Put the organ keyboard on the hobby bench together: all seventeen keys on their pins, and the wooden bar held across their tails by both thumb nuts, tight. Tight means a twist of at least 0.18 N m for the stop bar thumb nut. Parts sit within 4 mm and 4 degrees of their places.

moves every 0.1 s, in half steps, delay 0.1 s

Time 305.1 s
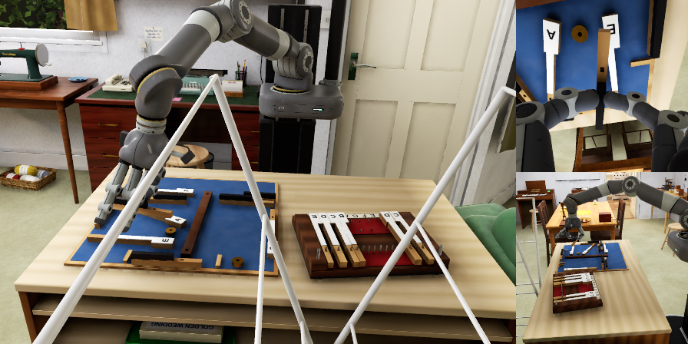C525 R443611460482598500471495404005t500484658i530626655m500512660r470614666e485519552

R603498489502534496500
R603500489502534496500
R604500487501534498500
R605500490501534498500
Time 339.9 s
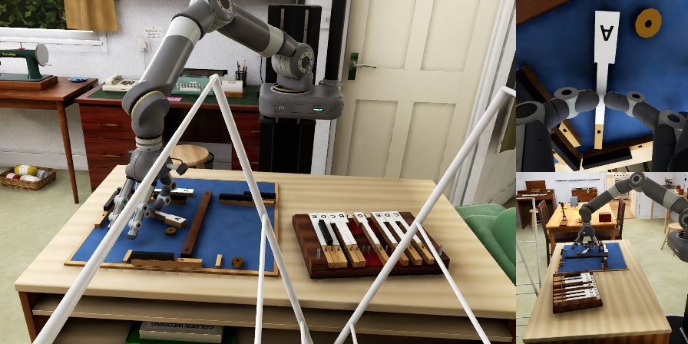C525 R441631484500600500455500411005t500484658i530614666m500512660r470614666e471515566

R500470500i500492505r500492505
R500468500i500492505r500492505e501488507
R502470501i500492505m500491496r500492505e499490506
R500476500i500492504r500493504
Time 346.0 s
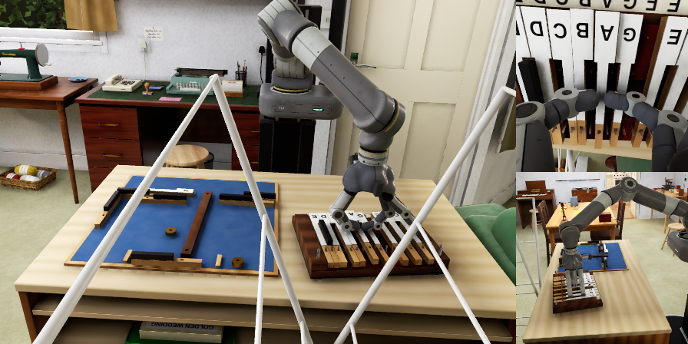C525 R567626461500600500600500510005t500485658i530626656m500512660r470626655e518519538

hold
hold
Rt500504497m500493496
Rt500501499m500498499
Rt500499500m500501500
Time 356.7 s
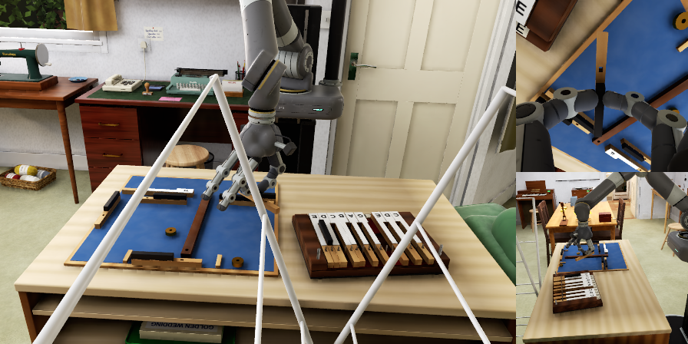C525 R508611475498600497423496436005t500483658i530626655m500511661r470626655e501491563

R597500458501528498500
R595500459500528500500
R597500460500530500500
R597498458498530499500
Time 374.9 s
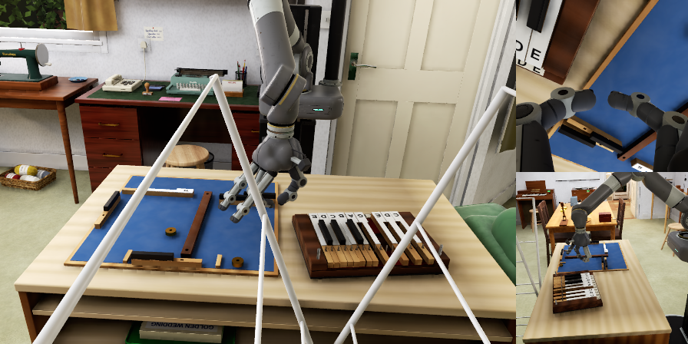C525 R514617474499600499416499445014t500480658i530625657m500517660r470624657e504495558

R406498548502468501500e446488542
R408500549501466498500
R406500548501466498500
R406500548502468501500
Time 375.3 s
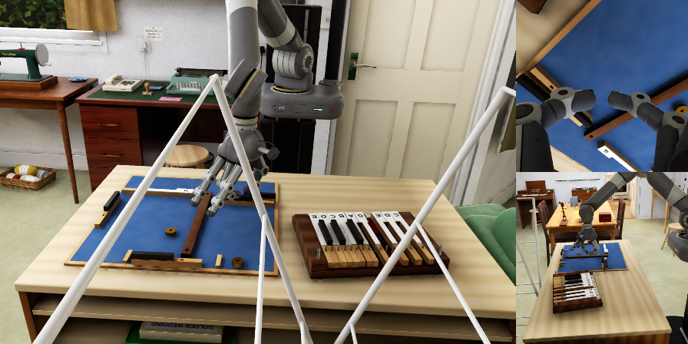C525 R494617485499600499433499426014t500480658i530625657m500517660r470624657e493492567

R408500549502468501500
R408500549500468500500
R406500550500468500500e454504545
R407500551502468501500
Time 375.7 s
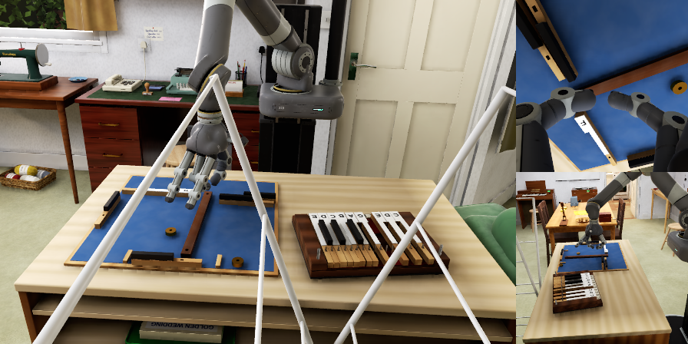C525 R473617496500600499454499411014t500480658i530625657m500517660r470624657e483491577

R408502549502468501500
R409508547500468500500
R412516546500468500500
R424528538500474500500
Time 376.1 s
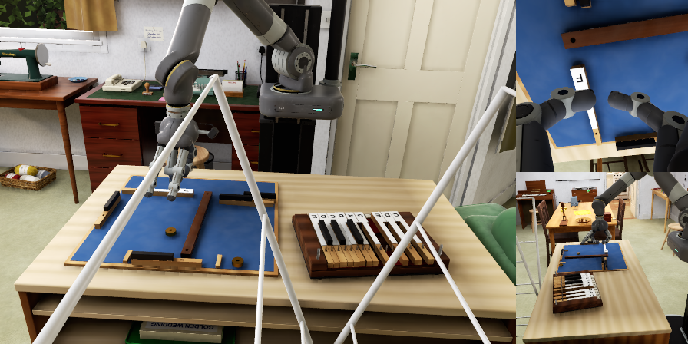C525 R453618507500600500478500402014t500480658i530625657m500517660r470624657e474493586

R442538531502480501500e462530516
R465530519502488501500
R483516510500494500500
R494506504
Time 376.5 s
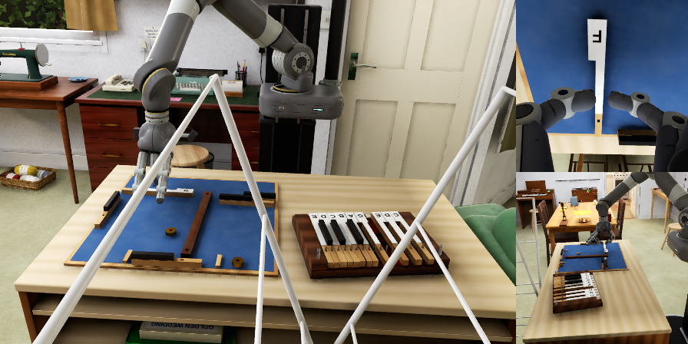C525 R439625514500600500494500400014t500480658i530625657m500517660r470624657e466499590

R500502500
hold
hold
R500508500
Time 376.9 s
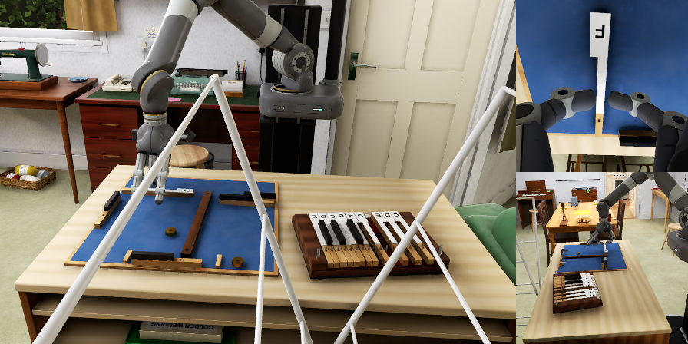C525 R438626515500600500495500400014t500480658i530625657m500517660r470624657e466499591

R501516498
R501520498
R502520501
R502516501
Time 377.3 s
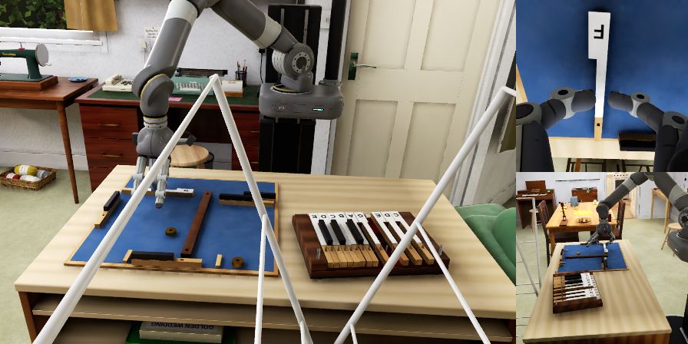C525 R438628514500600500495500400014t500480658i530625657m500517660r470624657e465501589

R500512500
R498508499
hold
hold
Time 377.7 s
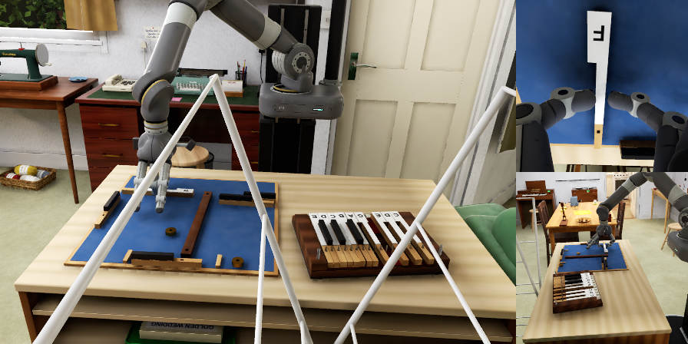C525 R439631514500600500495500400014t500480658i530625657m500517660r470624657e464502589

hold
Rt500505500m500495500
hold
Rt500505500m500494500
Rt500504500m500494500
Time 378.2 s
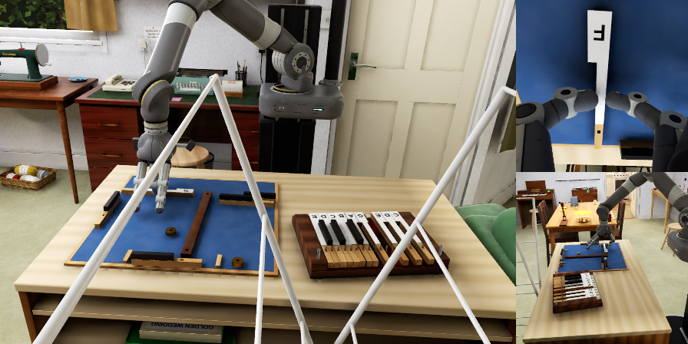C525 R438631514500600500495500400006t500484658i530625657m500513660r470624657e464502589

Rt500499500m500499499
Rt500501498i500498501m500496497r500498502
Rt500503497i500495505m500493495r500493506
Rt500505497i500493506m500491495r500493506
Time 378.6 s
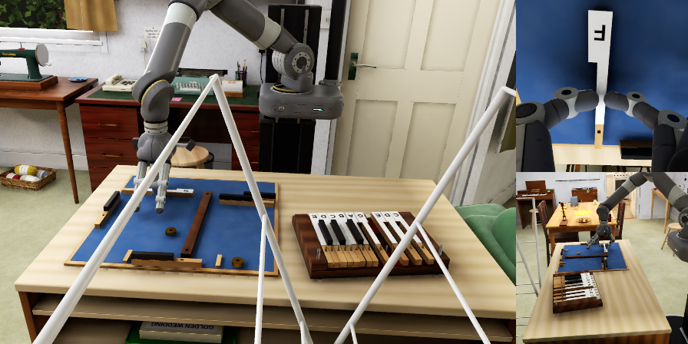C525 R438631514500600500495500400005t500484658i530623658m500512660r470624658e464502589

R502498501i500492506r500492506
R500494500i500492506r500492506
R500486500t500506497i500492506r500492506
R500478500i500492505r500492505
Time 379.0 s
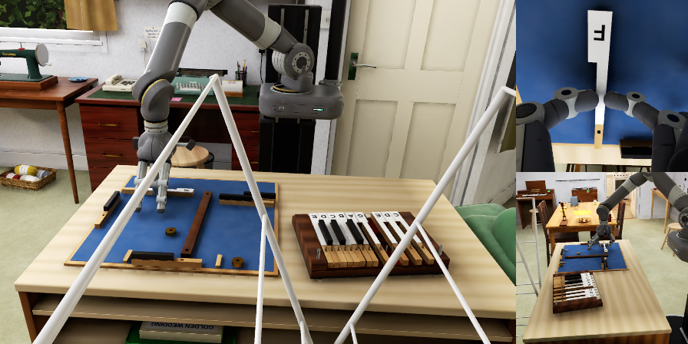C525 R439631515500600500495500400005t500484658i530614665m500512660r470614666e464502589

R500470500i500492505r500492505
R500466500i500492505r500492505
R500470500i500492505r500492505
R500476500i500492504r500492504
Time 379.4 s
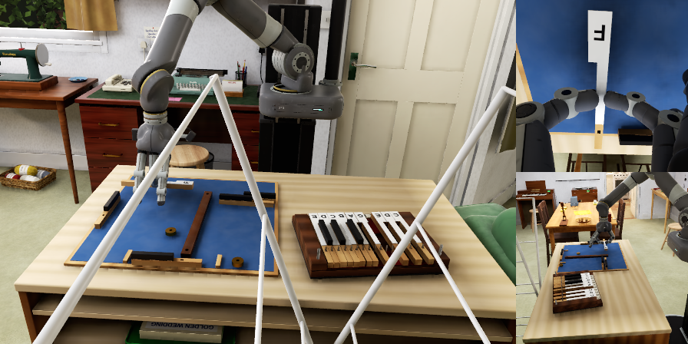C525 R438624515500600500495500400005t500484658i530605672m500512660r470604672e466499590

R502486501
Ri500496502
R500498500i500496502r500497501
hold
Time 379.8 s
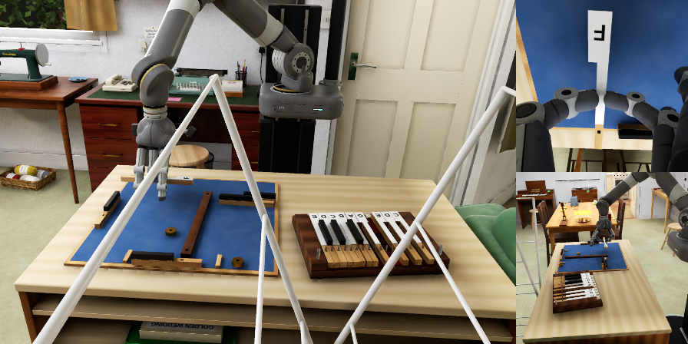C525 R439622515500600500495500400005t500484658i530597675m500512660r470597675e467497591

hold
Ri500506497r500506497
hold
Ri500506497r500506497
Ri500506497r500506497
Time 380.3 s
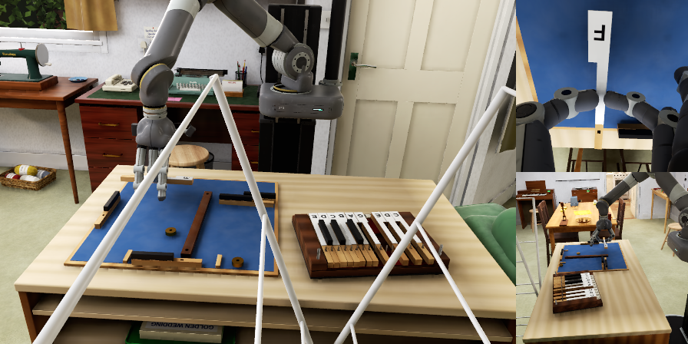C525 R439621515500600500495500400005t500484658i530599674m500512660r470599674e467497591

Ri500506497r500506497
Ri500506496r500506497
Ri500506496r500506496
Ri500506496r500506496
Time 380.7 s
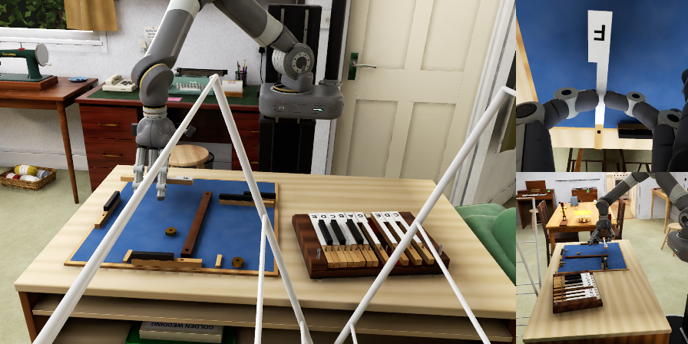C525 R439621515500600500495500400005t500484658i530606671m500512660r470606671e467497591

hold
hold
R505492498500498500500i500514489r500514489
R515480496500494500500i500514489
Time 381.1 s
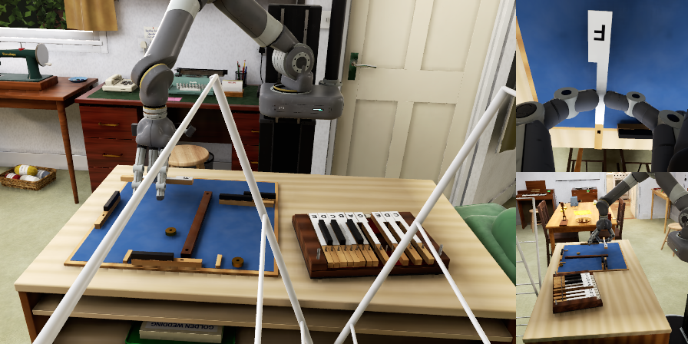C525 R439621515500600500495500400005t500484658i530611667m500512660r470612667e467497591

R536466488499488502500i500512490r500511491
R560460479499480502500r500505496
R581472470502472501500e524482491
R594488465502468501500
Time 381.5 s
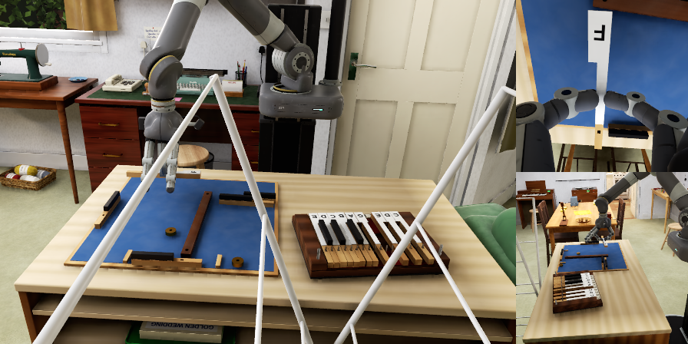C525 R446615512499600499504499400005t500484658i530626656m500512660r470626656e472492591

R600496463500466500500
R602498462500464500500
R604500463500464500500
R602500462500464500500
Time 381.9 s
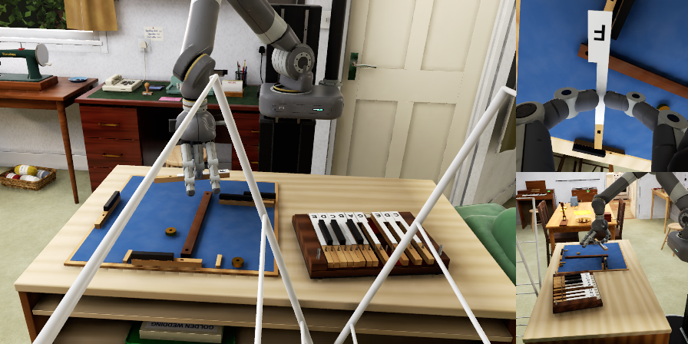C525 R468613504499600500530500405005t500484658i530626655m500512660r470626656e477490586

R601500464500466500500e520506465
R601500464500466500500e521510463
R601500464500464500500e525510459
R602500462500464500500e528512456
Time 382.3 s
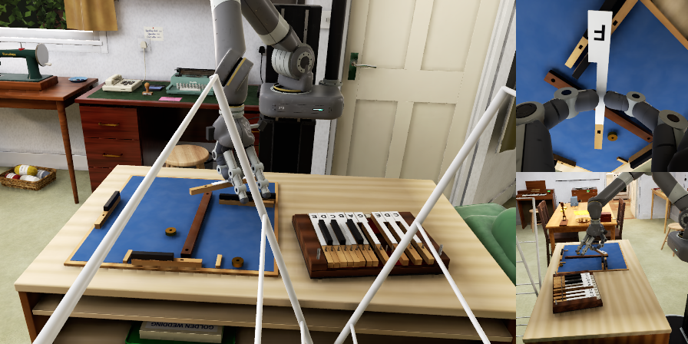C525 R491613496498600500555501417005t500484658i530626655m500512660r470626656e483491578

R602498462500466500500e531514455
R601500464500466500500e534516454
R601500464500464500500e535520452
R602498462500464500500e537522451
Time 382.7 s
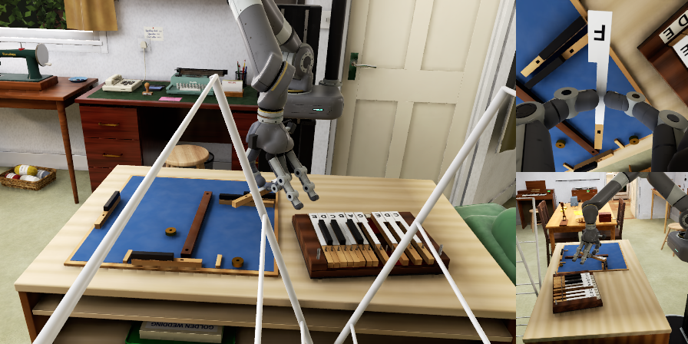C525 R514614487498600500576502435005t500484658i530626655m500512660r470626656e490493568

R602500462500464500500e542524451
R601500464500466500500e546524450
R601500464500466500500e548528451
R602498462500464500500e553530454
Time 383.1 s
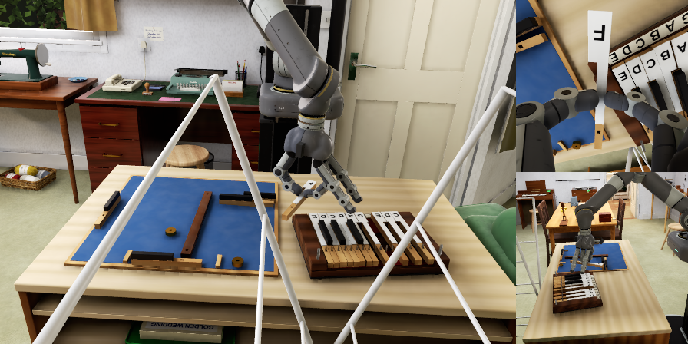C525 R537614479497600500591502458005t500484658i530626655m500512660r470626656e499499557

R601500464500464500500e558532454
R601500464500466500500e562534455
R600500463499466502500e564536459
R597504464500466500500
